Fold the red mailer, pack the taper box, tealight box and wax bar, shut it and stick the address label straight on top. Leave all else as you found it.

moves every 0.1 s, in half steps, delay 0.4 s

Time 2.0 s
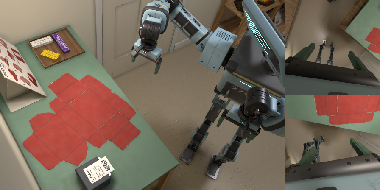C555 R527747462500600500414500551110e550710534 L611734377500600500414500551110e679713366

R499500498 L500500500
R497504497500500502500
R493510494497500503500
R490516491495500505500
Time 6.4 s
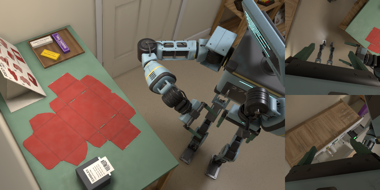C555 R601775404579551468556457571110e531754496 L611734377500600499414500551110e679713366

R432536511504476552500e501476480
R432526509505480548500e503478478
R435516507506482543500e502478484
R439510508508484537500e501480486
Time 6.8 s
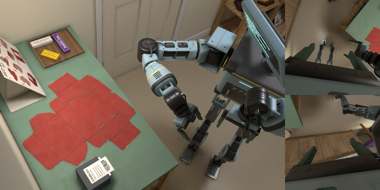C555 R587790408551585485549486586110e531747489 L611734377500600499414500551110e679713366

R445506508507488532500e500486492
R452500505506492528500e502482490
R460498505505492524500
R469496503504494519500
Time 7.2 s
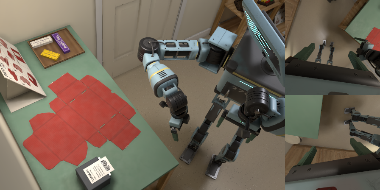C555 R572794410522597495539496592110e531742485 L611734376500600500414500551110e679713366

R477498503503496513500
R485498501502498509500
R494500501
hold
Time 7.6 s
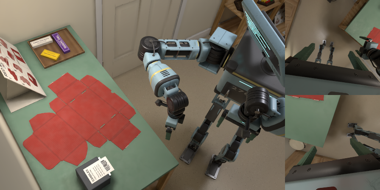C555 R564794411506600499534499594110e532739484 L611734377500600499414500551110e679713366

hold
hold
L498500500
L494500499500502502500
L491500496499504506500
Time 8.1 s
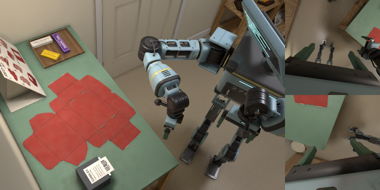C555 R561794411500600500533500595110e532739483 L611734376500600500414500551110e679713366

L487502493496506509500
L481502492495508513500
L478500491494510515500
L472498487494514519500
L468498486491516521500
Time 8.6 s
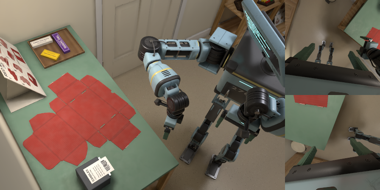C555 R561794411500600500533500595110e532739483 L609734376497600499415498553110e679713366

L465496484488516524500e512498493
L461490483485520527500
L457486480481522528500
L455482481479524530500
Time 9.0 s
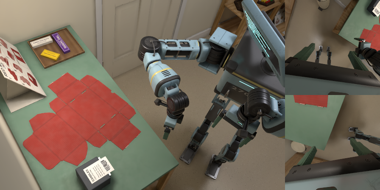C555 R561794411500600500533500595110e532739483 L604734373484599495421490561110e680714364

L453476481476528533500
L453468481471530534500e519502488
L453460483467532535500
L454452485463532536500
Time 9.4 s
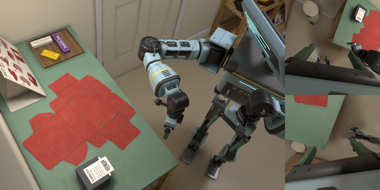C555 R561794411500600500533500595110e532739483 L595731370463592487434484574110e682715363

L458446488458534538500
L461438493454536539500e524510485
L466432496448534539500e526508486
L471428501441532540500e522510487
